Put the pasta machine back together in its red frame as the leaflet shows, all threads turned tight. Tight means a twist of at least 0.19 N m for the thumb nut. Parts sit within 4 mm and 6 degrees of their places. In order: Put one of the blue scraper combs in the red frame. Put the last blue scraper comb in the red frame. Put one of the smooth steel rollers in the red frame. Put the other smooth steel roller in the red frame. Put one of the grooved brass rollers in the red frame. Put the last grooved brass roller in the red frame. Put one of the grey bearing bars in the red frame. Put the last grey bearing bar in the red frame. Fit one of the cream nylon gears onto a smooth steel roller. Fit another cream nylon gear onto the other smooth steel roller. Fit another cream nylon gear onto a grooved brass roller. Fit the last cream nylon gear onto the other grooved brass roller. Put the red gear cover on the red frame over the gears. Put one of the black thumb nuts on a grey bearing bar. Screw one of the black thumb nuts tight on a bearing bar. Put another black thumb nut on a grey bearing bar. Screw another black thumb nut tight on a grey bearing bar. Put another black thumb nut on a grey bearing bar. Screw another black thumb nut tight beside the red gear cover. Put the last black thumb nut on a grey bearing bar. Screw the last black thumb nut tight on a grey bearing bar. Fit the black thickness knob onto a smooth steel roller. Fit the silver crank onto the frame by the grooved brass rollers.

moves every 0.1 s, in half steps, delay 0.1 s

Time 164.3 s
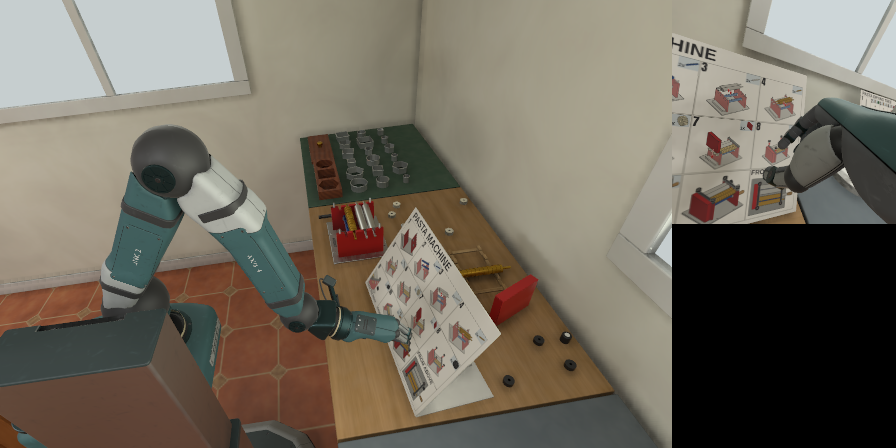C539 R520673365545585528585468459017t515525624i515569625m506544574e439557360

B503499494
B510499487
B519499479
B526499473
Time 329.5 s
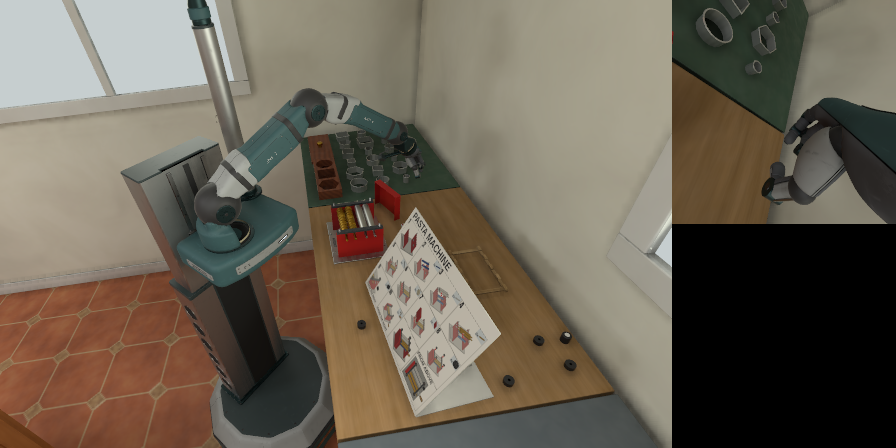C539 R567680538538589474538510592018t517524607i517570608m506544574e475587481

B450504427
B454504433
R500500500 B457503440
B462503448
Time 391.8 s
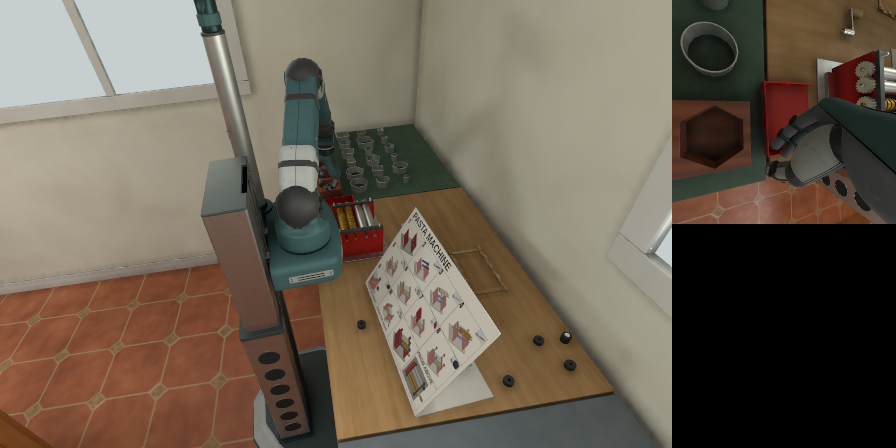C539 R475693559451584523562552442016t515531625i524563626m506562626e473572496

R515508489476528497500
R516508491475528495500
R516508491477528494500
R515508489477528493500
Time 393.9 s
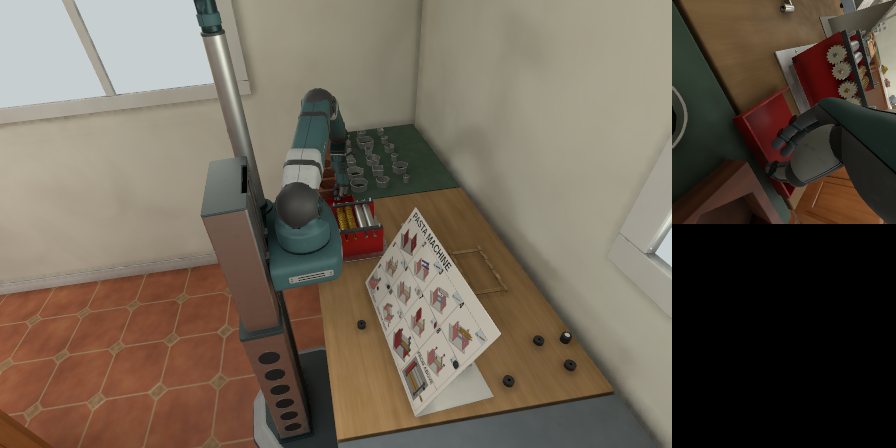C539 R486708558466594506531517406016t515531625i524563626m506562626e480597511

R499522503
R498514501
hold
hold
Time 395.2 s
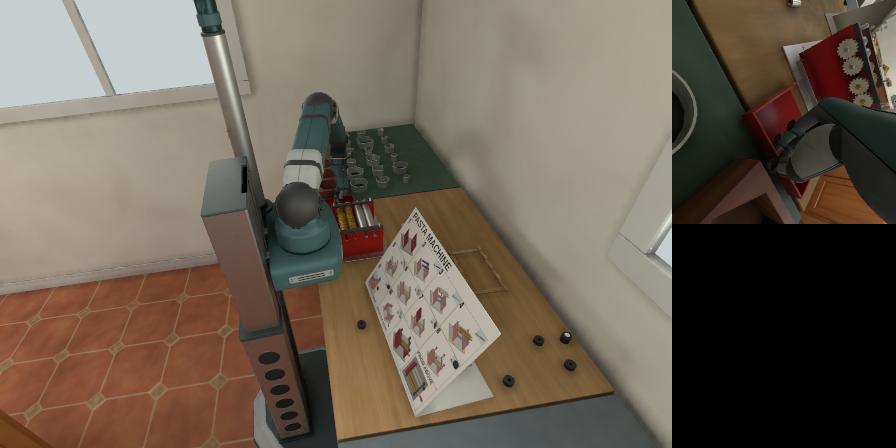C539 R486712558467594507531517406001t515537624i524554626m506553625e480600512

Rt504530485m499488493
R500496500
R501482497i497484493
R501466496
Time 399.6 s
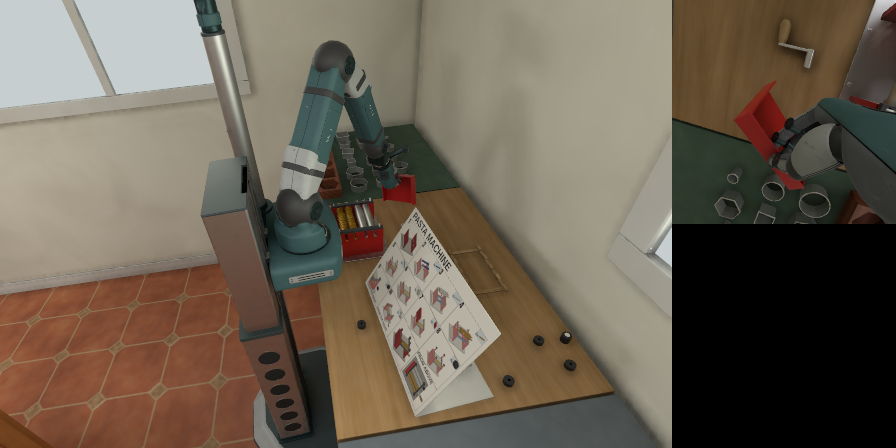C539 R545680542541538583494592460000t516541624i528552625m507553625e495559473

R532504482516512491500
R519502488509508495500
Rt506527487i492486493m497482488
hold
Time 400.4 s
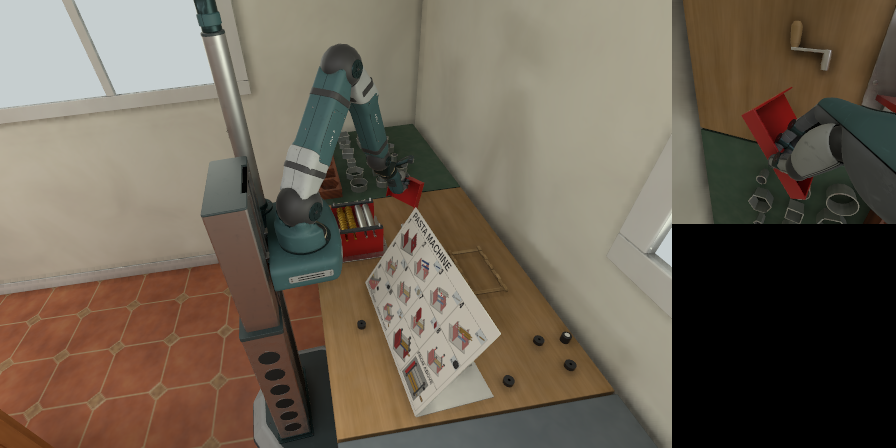C539 R552681538551524583497596474000t517541624i522554625m506551623e499562474

R501510497509502495500
R501510496509502495500
R501510496508500493500
R501510497508500493500
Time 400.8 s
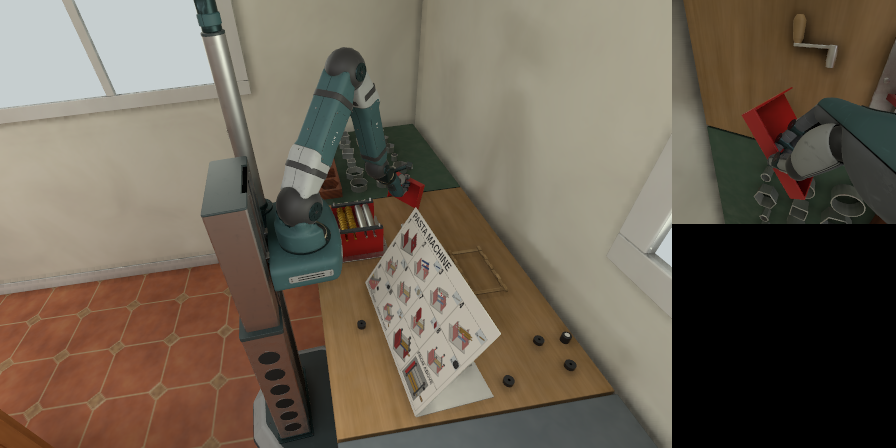C539 R553682538553516583501598480000t517541624i522554625m507551623e501564476

R501510497508502493500t504527487
R501512496509502495500
R501514496507502496500
R501516497503500497500
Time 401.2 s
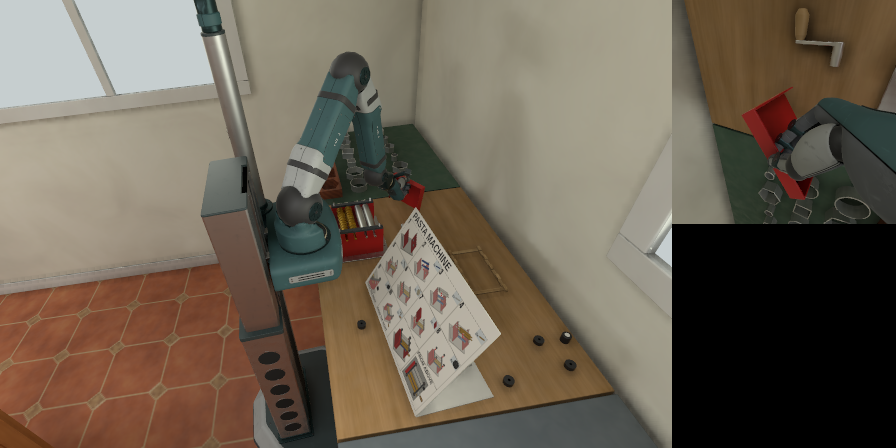C539 R553684537554509584505599486000t517541624i522554625m507551623e504567479

R502516499501500497500
R500514500
R500512500
R501510497
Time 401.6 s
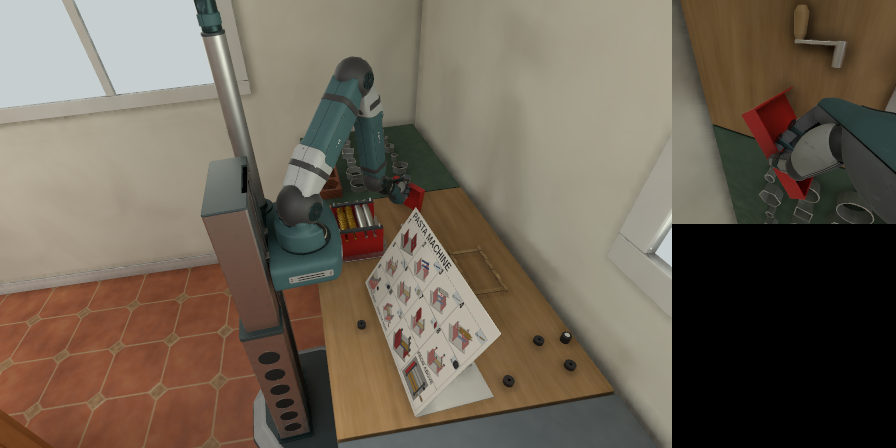C539 R553688537554506584507599488000t517541624i522554625m507551623e506571482

R505510494500502500500
R506508492t503527487m498486491
R506506492500502500500
R505504494
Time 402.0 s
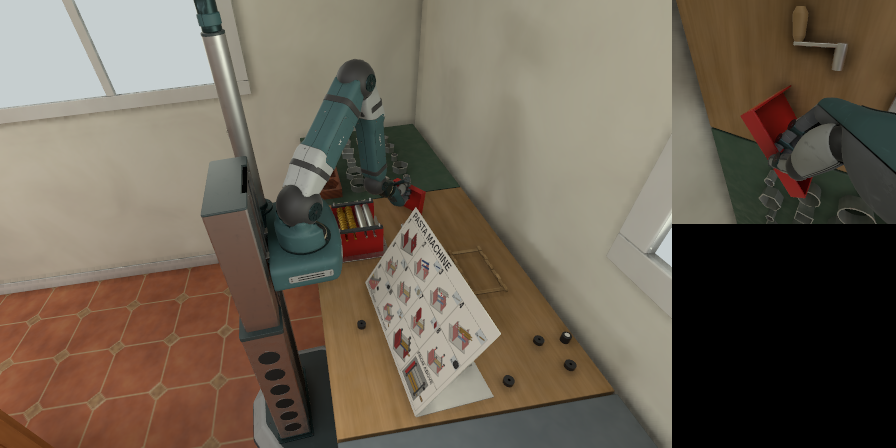C539 R554690536555506583507599488000t516541624i522554625m507551623e507572482

hold
hold
hold
R497500499502500499500
R497500497504500499500
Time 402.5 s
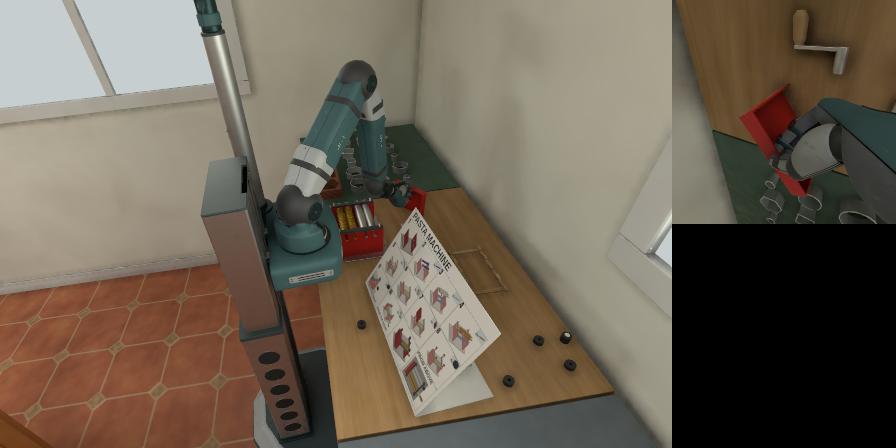C539 R555690536555506583507599488000t516541624i522554625m506551623e508573482

R495502497505500496500
R495502497
R497502497504500499500
R497500497504500499500t503527487i498485494
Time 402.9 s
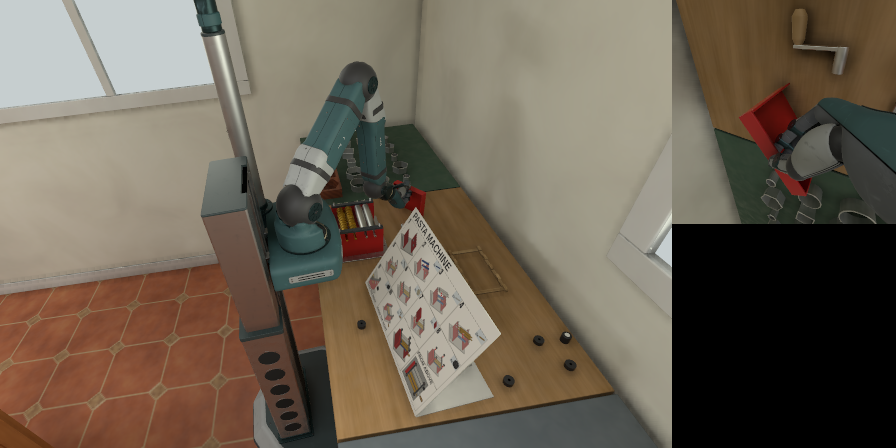C539 R554691535555503583509599490000t516541624i522553625m506551623e508574483

R497500497503500497500
R497500499503500497500
R497502499503500497500
hold
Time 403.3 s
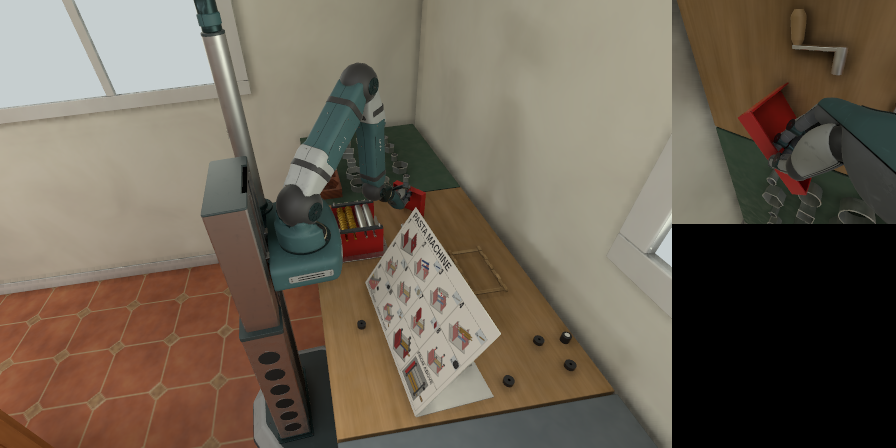C539 R553691535556500583511599493000t516540624i525553626m506551623e509575484

R497500499502500499500
hold
hold
hold
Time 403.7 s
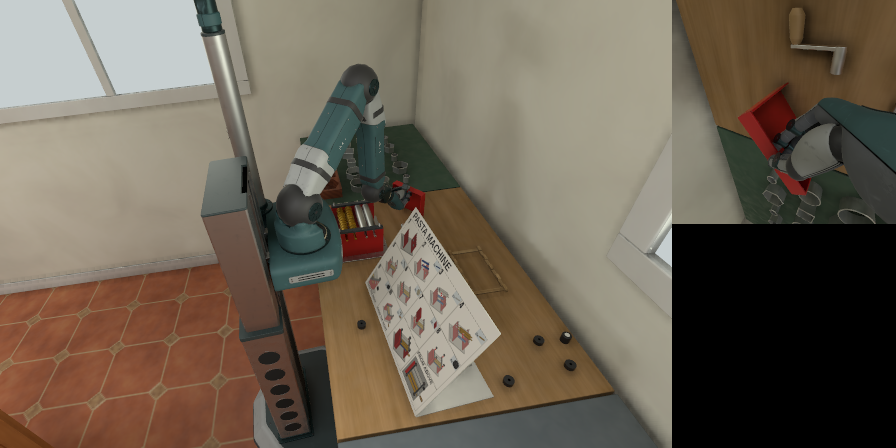C539 R553691534556499583511599494000t516540624i525553626m506551623e509576485

Rt500514495i498493497m499493496
Rt501500500i500499500m500499500
Rt500498500i500502500m500502500
Rt500496500i500504500m500504500
Rt499491499i500512499m500511500
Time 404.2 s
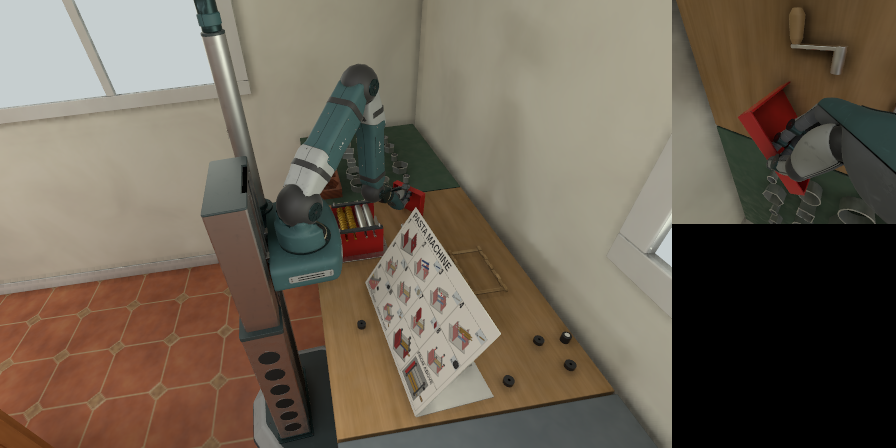C539 R553691534556499583511599494001t517538624i525555626m506553624e509576485

Rt499489500i500513500m500512501
Rt499493500i500508500
Ri499502500m500504501
R495500489
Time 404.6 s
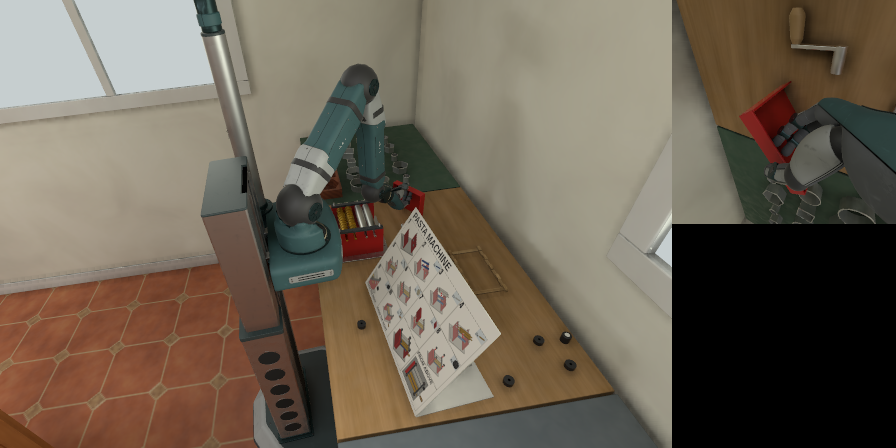C539 R553691534556499583511599494022t515528624i525567626m506565624e509576485

R483500474i499499500
R476486463499500498500
R474462462
R477444474496496495500
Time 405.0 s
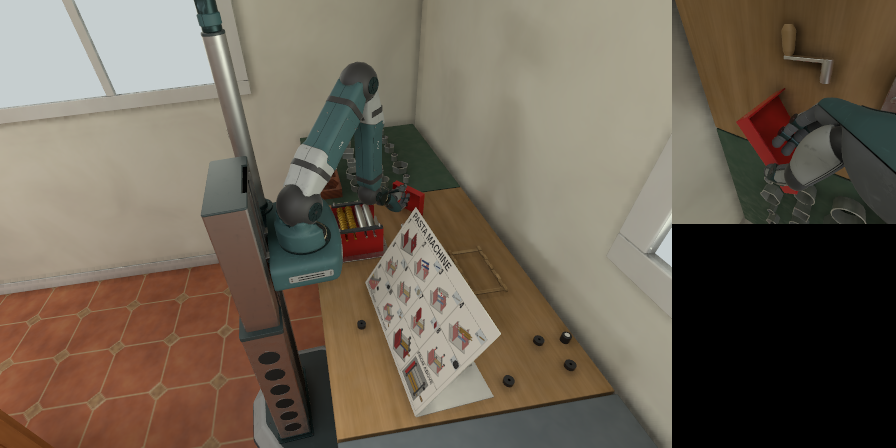C539 R549689529556498583512599494022t515528624i524566625m506565625e509574483

R481438493491488490500
R483450514487482485500
R482470529484476482500
R481486533481474481500
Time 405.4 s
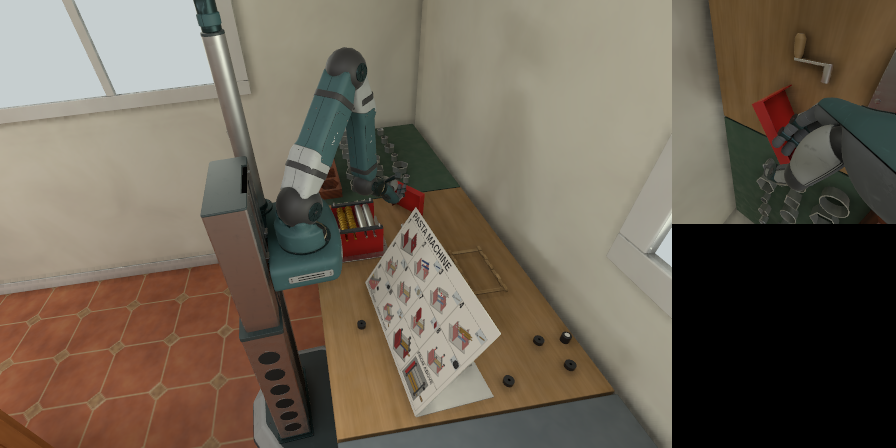C539 R545678529547500588521597488022t515528624i524565625m506565625e502564475

R479490534483474480500
R479490534483474480500
R480490536483474480500
R480488536483474480500
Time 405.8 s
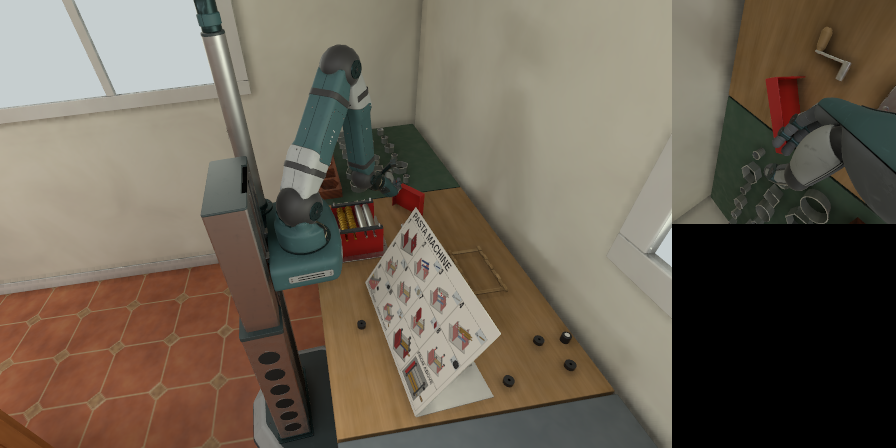C539 R540676536530507595538591482022t515528624i524565625m506565625e498562475

R480488536483474480500
R478488536483474480500
R478490536485474479500
R477490534485474479500
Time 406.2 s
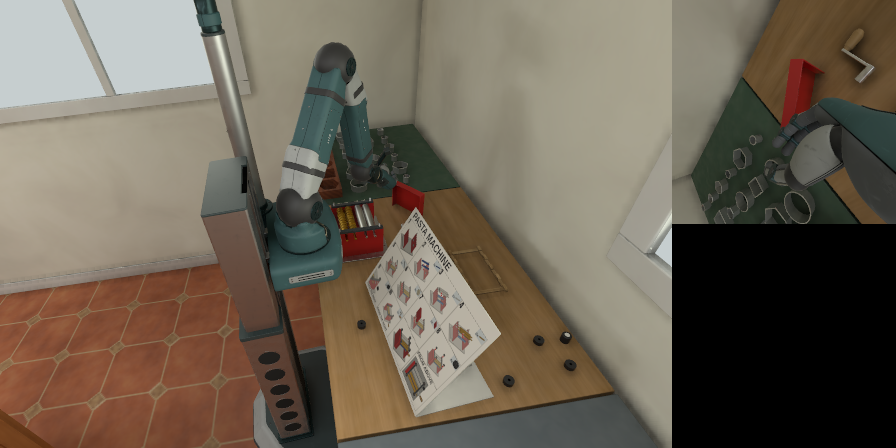C539 R535674544513515598554582480022t515528624i524565625m506565625e495560475

R478488536485474479500
R478488536485474479500
R478488536485474479500
R475488535485472479500
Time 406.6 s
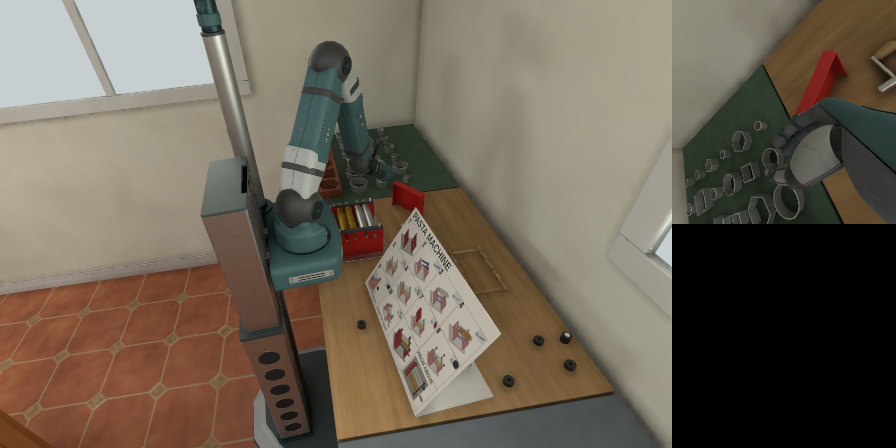C539 R530672551497525597569570484022t515528624i524565625m506565625e492560475

R475488533487472479500
R472488532487472479500
R468488531487472479500
R468488531487472479500
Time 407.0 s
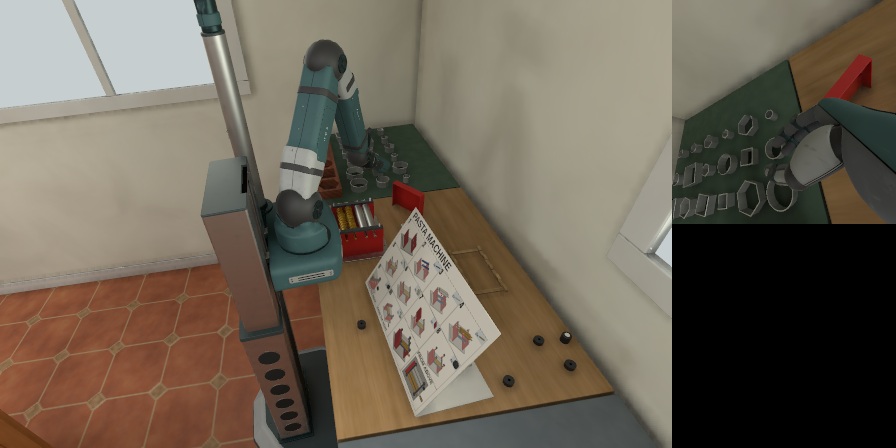C539 R524670558483536592582557493022t515528624i524565625m506565625e489559475

R466488532487472479500
R466488532488472481500
R465490530490472480500
R465490530489472478500
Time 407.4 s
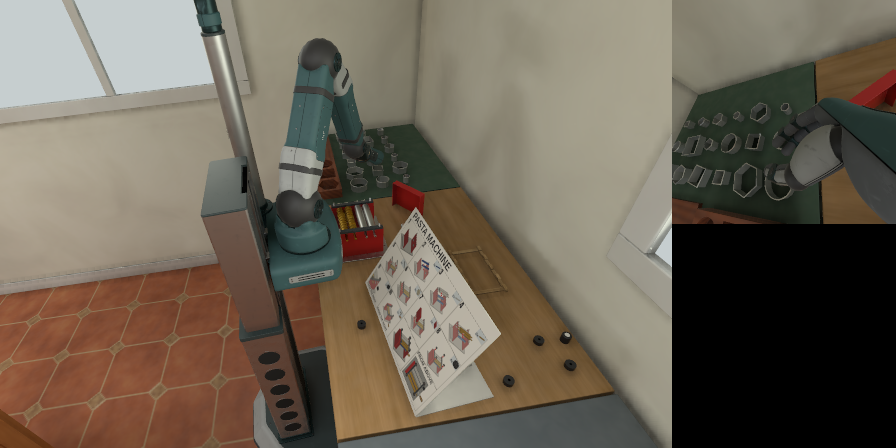C539 R517668564471548583590544506022t515528624i524565625m506565625e486558475

R466488532489472478500
R466488532490472480500
R466488532490472480500
R464488532492472480500
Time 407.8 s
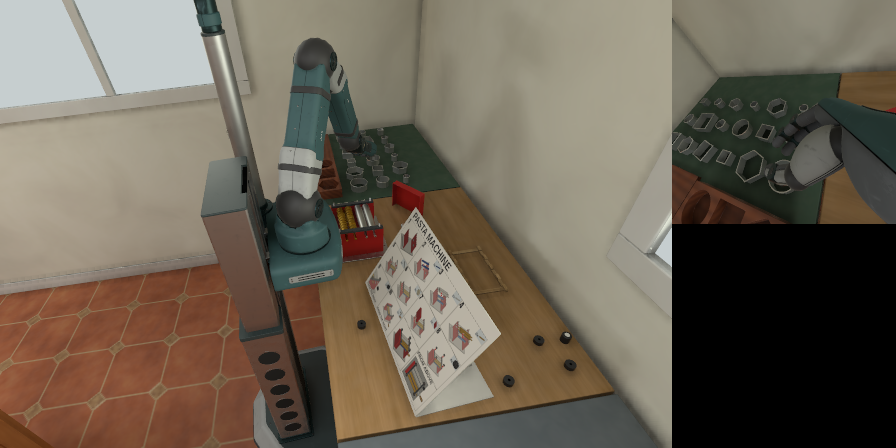C539 R510666570464559572593531522022t515528624i524565625m506565625e484557475

R463488530492472480500
R463490530491472478500
R465490530491472478500
R467490529492474480500
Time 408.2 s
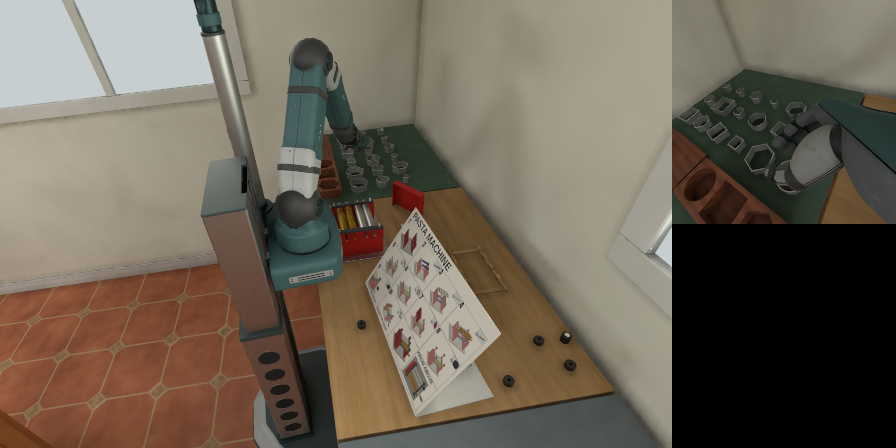C539 R502664576460569560590518539022t515528624i524565625m506565625e481557476

R470490526493476483500
R478494517496484489500
R490496507498492494500
R496498501
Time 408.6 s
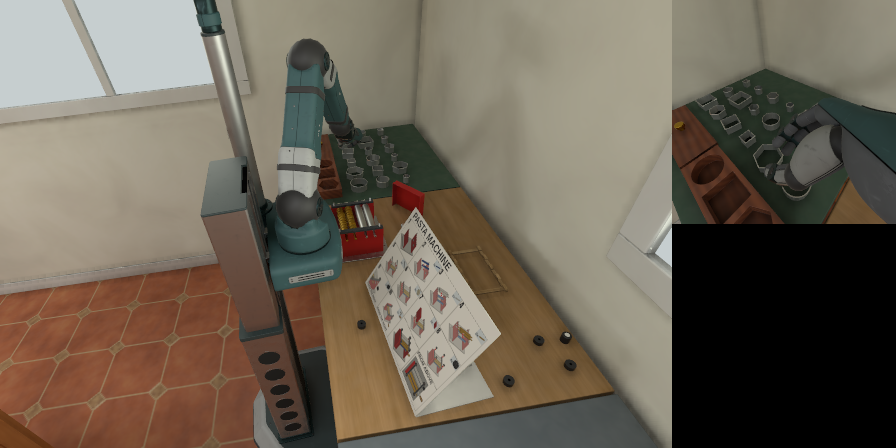C539 R497663580460576551585510551022t515528624i524565625m506565625e479558478

hold
hold
Rt500499501i500502501
Rt500491502i499512502m499493496
Rt499477502i497526502m499479477
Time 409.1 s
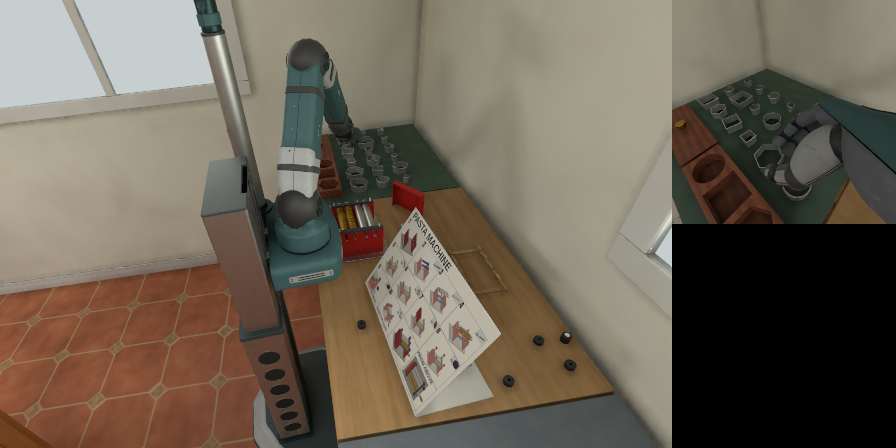C539 R497663580460576551585510552026t515526625i524569627m506564624e479558478

Rt500468500i494531499m500478460
Rt500469497i495528496m501487459
Ri494516496m501498473
hold
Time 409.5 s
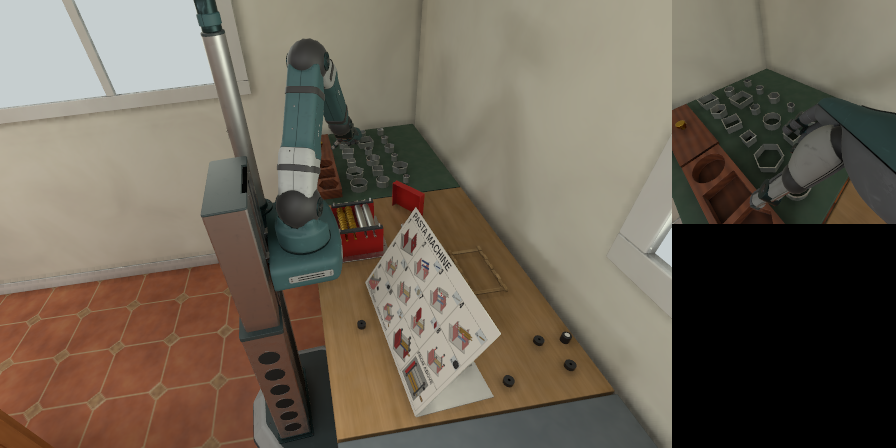C539 R497663580460576551585510552063t515494625i518602625m506542582e479558478

Rm500501496
hold
B500500498
B499500492
B497500482
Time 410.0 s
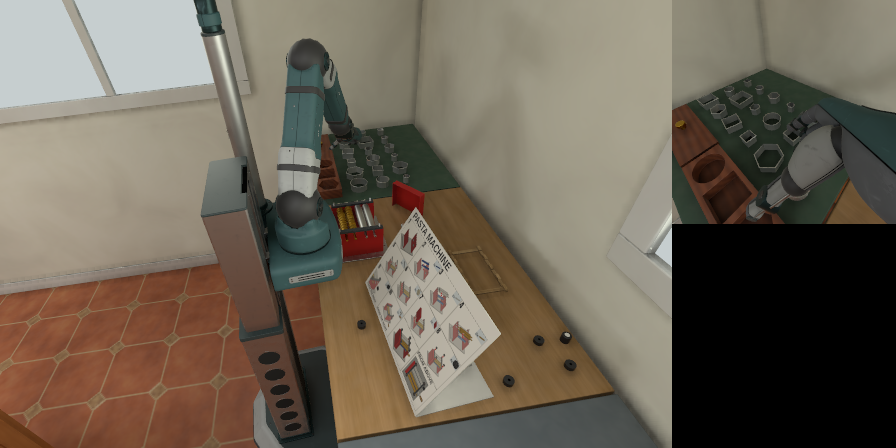C539 R497663580460576551585510551071t515488623i515606624m506544575e480558477

B495500472
R502500499 B494500464
B493500456
R502500499 B492500448
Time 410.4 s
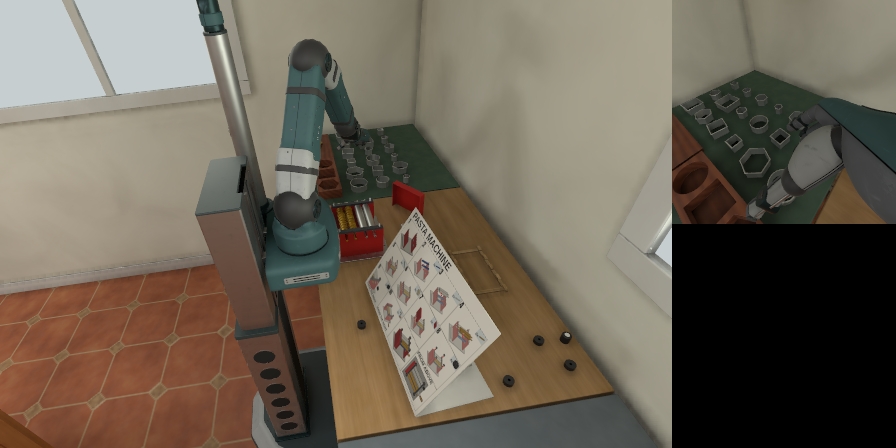C539 R508663575465576554589510544071t515488623i515606624m506544575e482558474

B491501440
B489501433
R501500497 B488501428
B488501424
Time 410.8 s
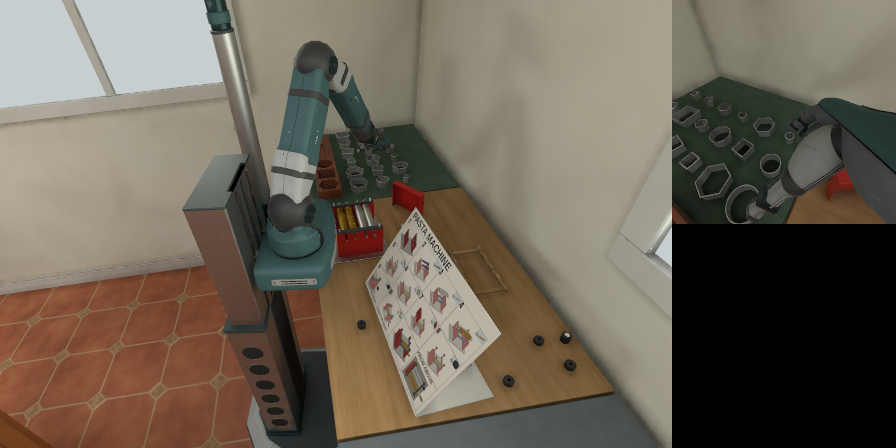C539 R527663564473576559595510529071t515488623i515606624m506544575e485558469

R502498499 B488501421
B487501418
B487501416
R499500499 B487501416
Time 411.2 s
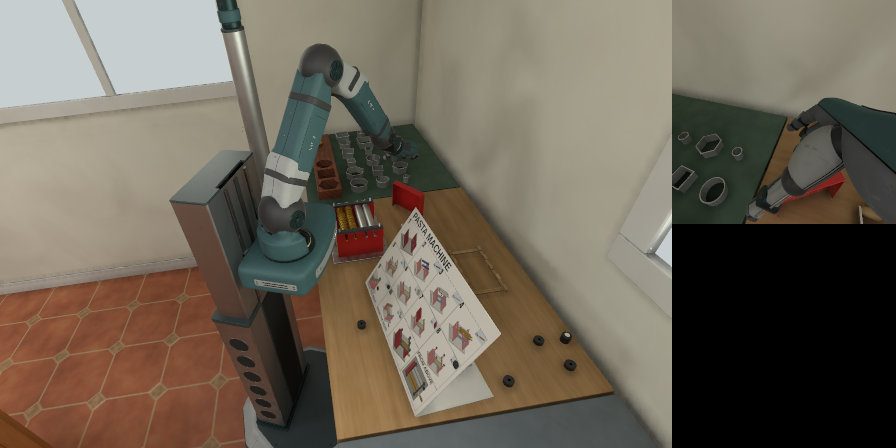C539 R551663543488576563599510507071t515488623i515606624m506544575e487558460

B487501416
B487501418
B487501422
B488501425
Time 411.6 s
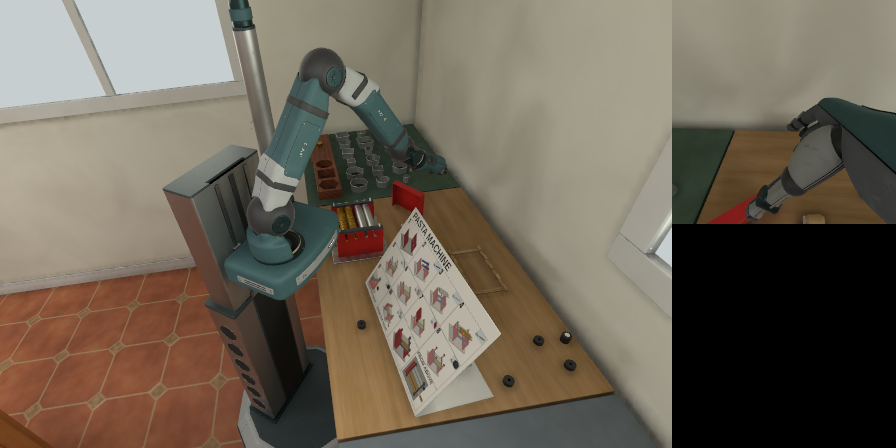C539 R570663515504576564598510482071t515488623i515606624m506544575e488558451

B489501430
B490501435
B491501443
R500500500 B492501450
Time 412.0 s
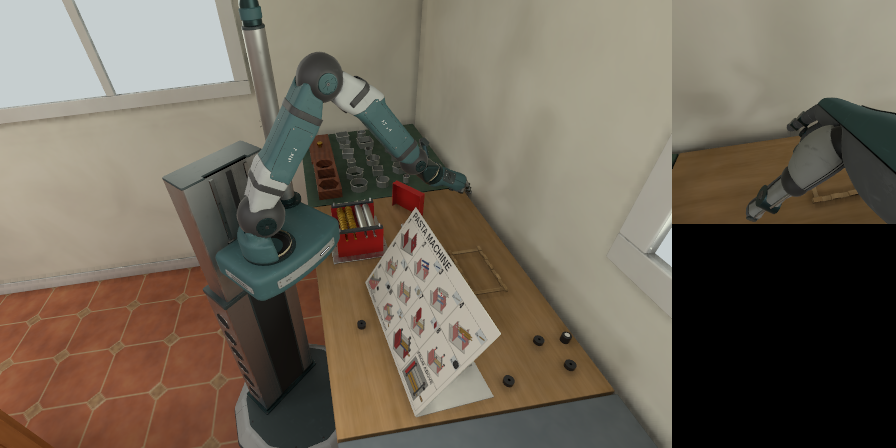C539 R581663486518576562591510460071t515488623i515606624m506544575e486558441

R500500500 B493500458
R500500500 B494500466
B496500474
R500500502 B498500484
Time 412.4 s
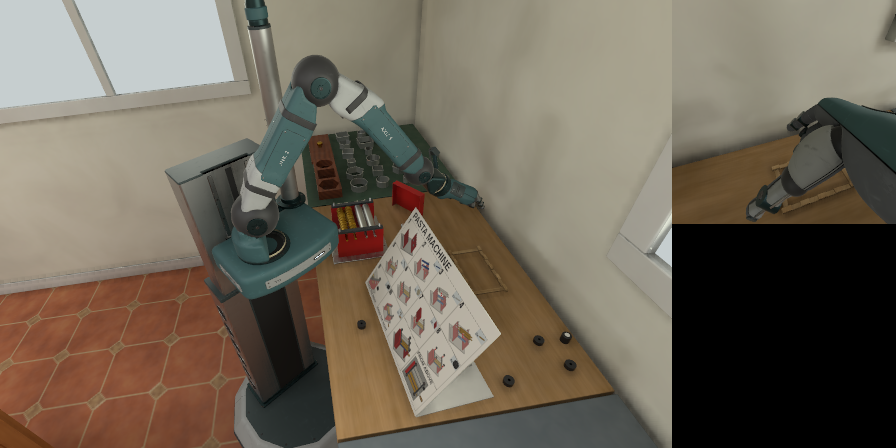C539 R583663472525576560586510451071t515488623i515606624m506544575e485558438

R500500502 B499500493
B495500497
B488500496
R498498502 B479500494
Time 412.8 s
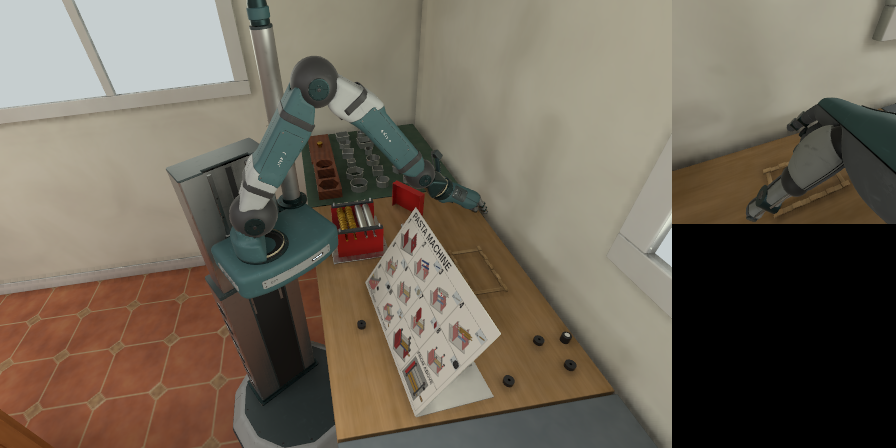C539 R584663468527576559585511448071t515488623i515606624m506544575e484558437

B470500491
B462501489
B455501486
B448501485
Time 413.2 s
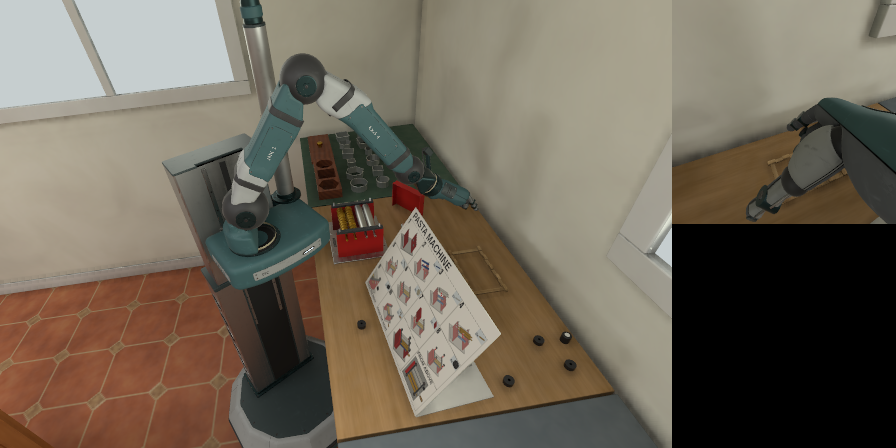C539 R577663473528576558583511446071t515488623i515606624m506544575e477558445

B441501483
B437501480
B433501478
R500500498 B429502477
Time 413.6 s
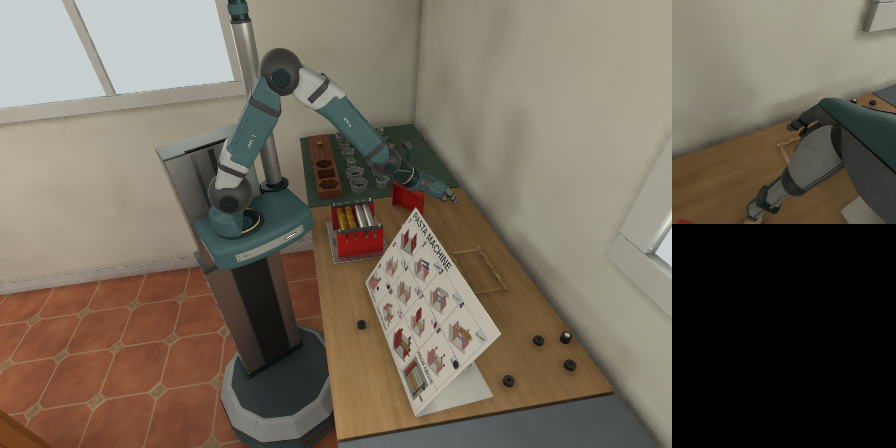C539 R564663485531576557581510442071t515488623i515606624m506544575e463558462

B428502476
B427502477
B428502478
B429502478
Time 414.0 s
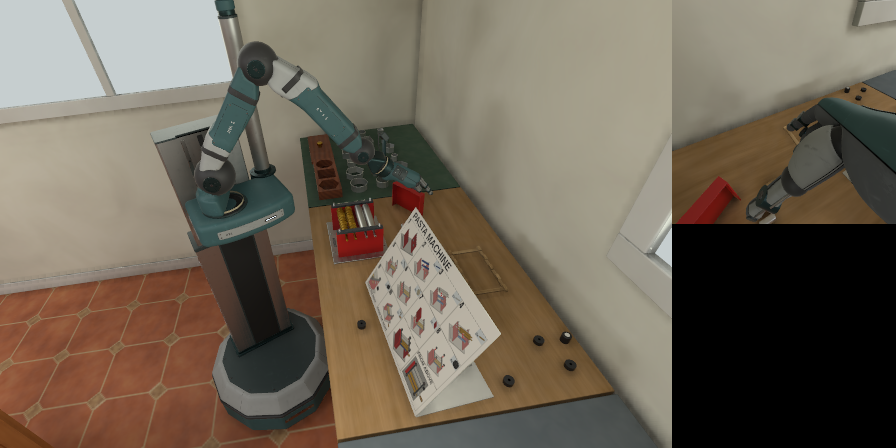C539 R549663499535576554576510436071t515488623i515606624m506544575e447558484

B432501479
B435501480
B440501480
B446501482
